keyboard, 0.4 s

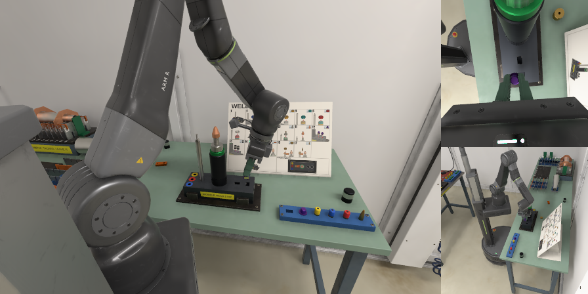R 66 381 551, -28 96 6, 22 1 98, 14. Base. Camera 504, -3 46 89, 100 6 0

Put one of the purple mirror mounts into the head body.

> a28 f26 w19 x14
